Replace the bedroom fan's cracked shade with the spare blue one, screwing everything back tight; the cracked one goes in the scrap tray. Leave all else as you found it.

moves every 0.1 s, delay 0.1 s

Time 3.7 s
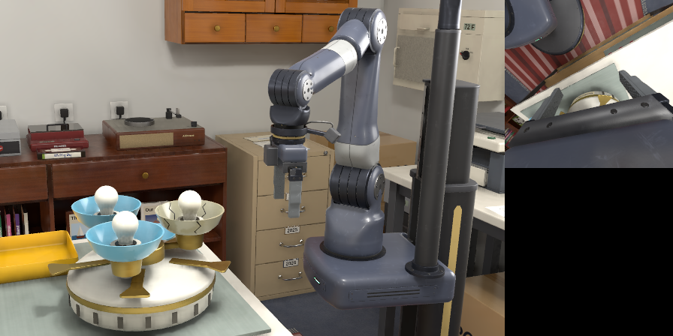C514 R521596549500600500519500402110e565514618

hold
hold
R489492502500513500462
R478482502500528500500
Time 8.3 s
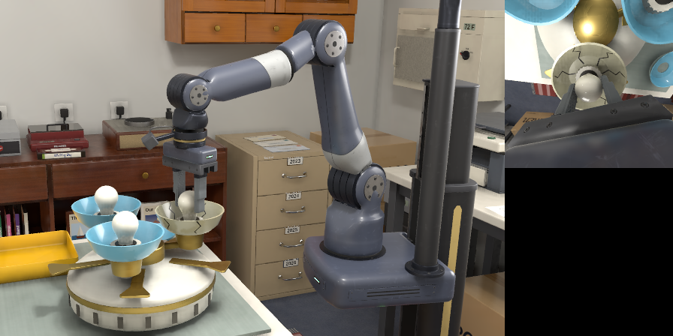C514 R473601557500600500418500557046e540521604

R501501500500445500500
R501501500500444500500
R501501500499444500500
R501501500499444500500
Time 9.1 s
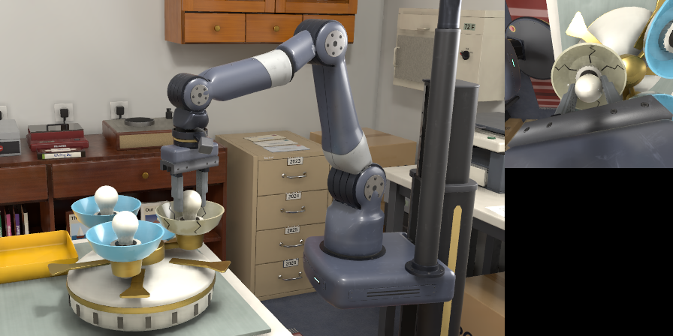C514 R473601557500600500442500419046e541520604

R501501500500444500500
R501501500500444500500
R501501500500444500500
R501501500500444500500
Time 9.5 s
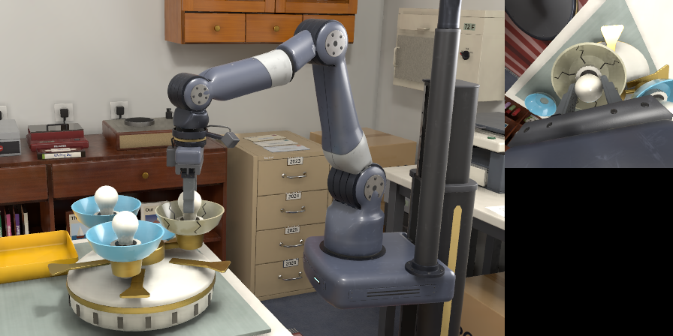C514 R473601557500600500522500402046e541520604

R501501500500445500500
R501501500500444500500
R501501500500444500500
R501501500500444500500
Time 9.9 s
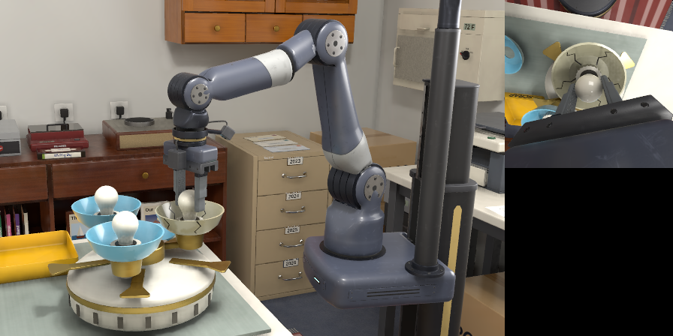C514 R473601557500600500587500450046e541520604

R501501500500444500500
R501501500500444500500
R501501500500443500500
R501501500500444500500
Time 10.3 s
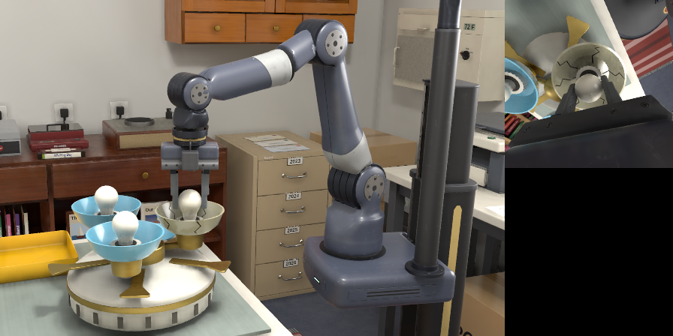C514 R473601557500600500595500531046e541520604

R501501500500444500500
R501501500500444500500
R501501500500444500500
R501501500500443500500
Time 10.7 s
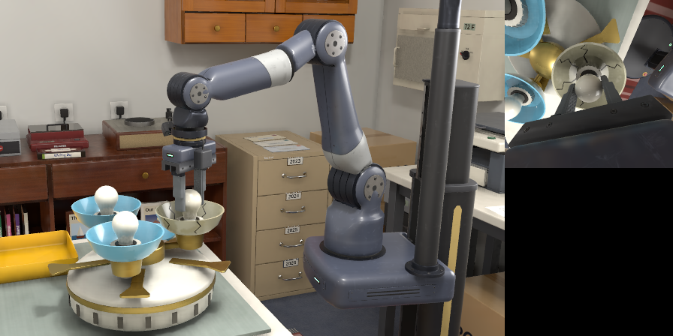C514 R473601557500600500541500591046e541520604

R501501500500444500500
R501501500500448500511
R501501500500467500500
R501501501500488500500
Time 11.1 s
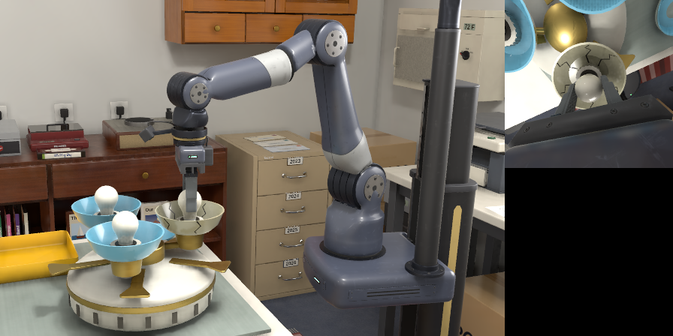C514 R473601557500600500465500594052e541520604

hold
R500501501500504500500
R500501501500524500500
R500501501500545500500
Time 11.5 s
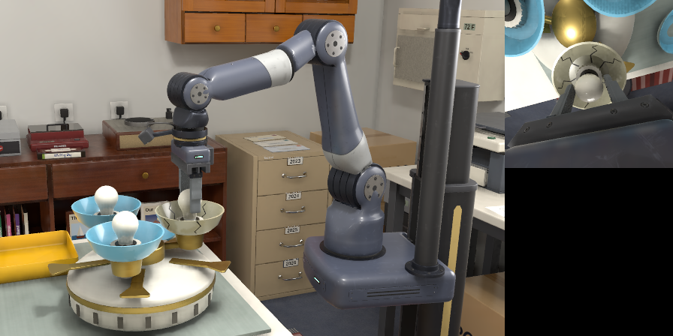C514 R473601557500600500467500594057e541521604

R501500501500554500500
R501500501500555500500
R501501501500556501500
R500501501500556501500
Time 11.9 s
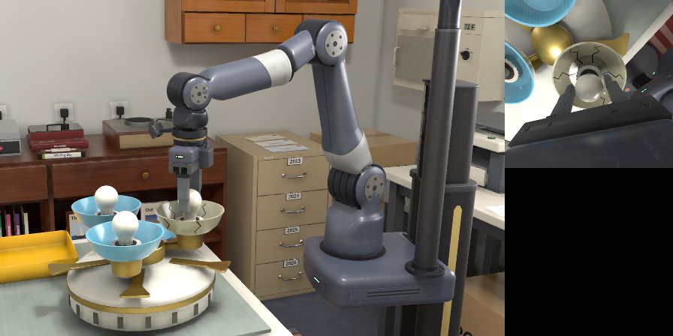C514 R473601557500600500544500590057e541520604

R500500501500556500500
R500500501500556500500
R501501501500556500500
R501501501500556500500
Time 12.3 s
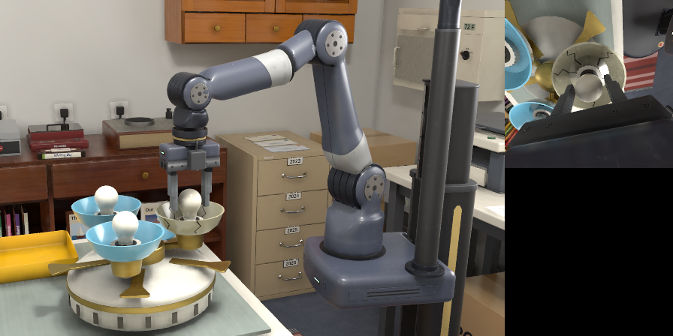C514 R473601557500600500596500527057e541520604

R500501501499556500500
R500501501499556500500
R501500501500555500500
R501500501500556500500
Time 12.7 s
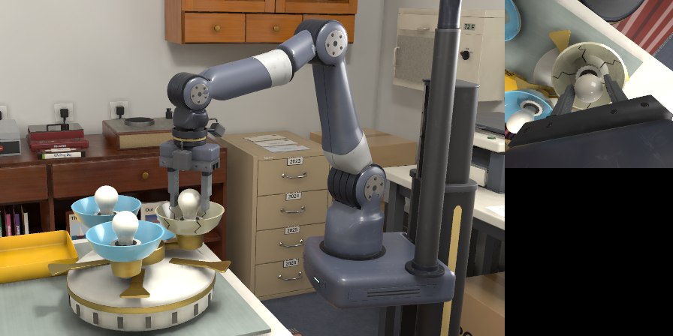C514 R473601557500600500579500438057e541520604

R500501500500556500500
R500501501500556500500
R500501501500556500500
R501500501500556500500
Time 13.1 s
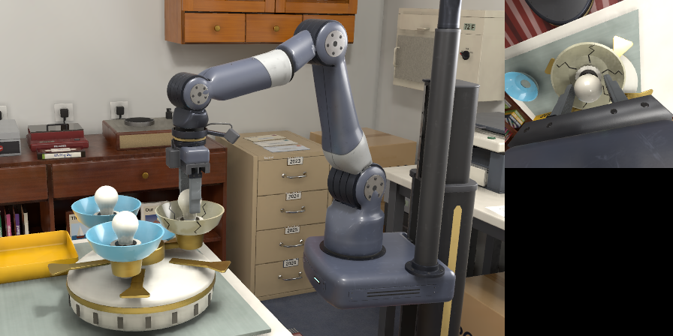C514 R473601557500600500518500402057e541520604

R501501501500557500500
R501501501500557500500
R500501501500556500500
R500500501500556500500
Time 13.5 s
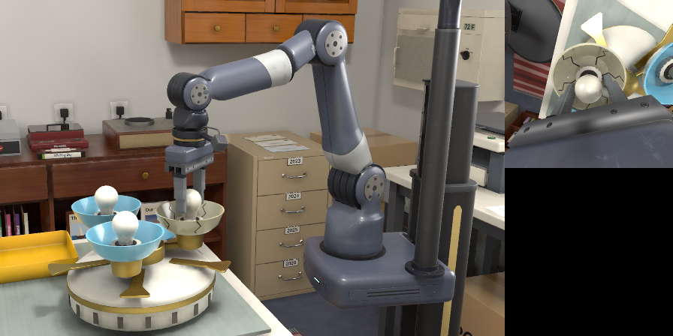C514 R473601557500600500438501421057e541521604

R501500501500556501500
R501501501500556501500
R500501501499555500500
R500501501499556500500
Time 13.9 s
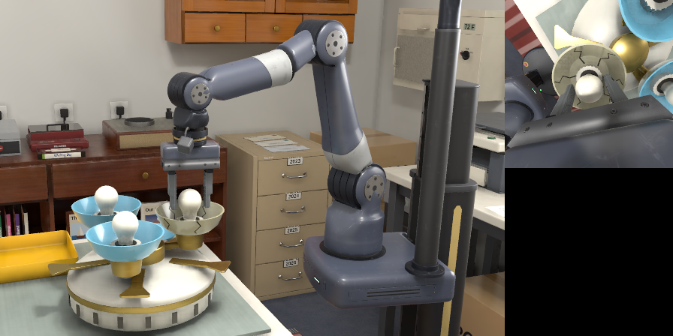C514 R473601557500600500400500503057e541520604

R500500501500556500500
R501500501500552500500
R501501501500533500500
R501501501500512500500
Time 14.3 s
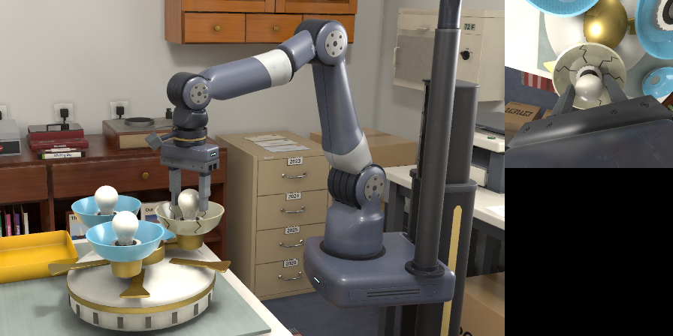C514 R473601557500600500425500567057e541520604

hold
R500500501500500500484
hold
R500501501
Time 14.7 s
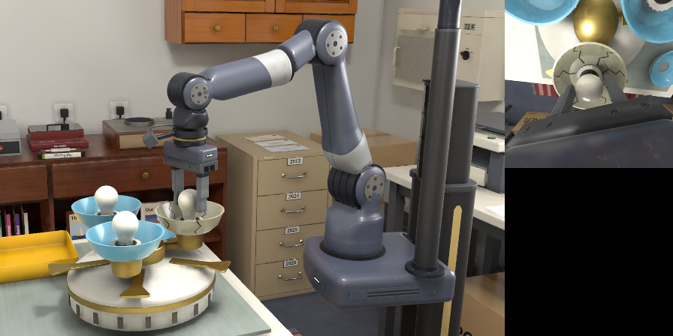C514 R473601557500600500427500568048e541520604

hold
hold
hold
R501501500500476500493
R501501501500453500504
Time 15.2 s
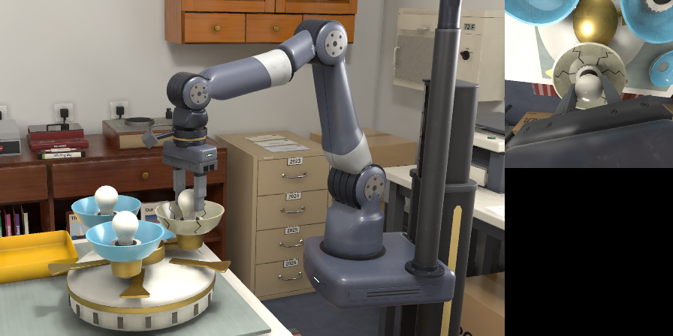C514 R473600557500600500418500557046e541520604

R501501501500445500500
R501501501500445500500
R501501501500444500500
R501501500500444500500
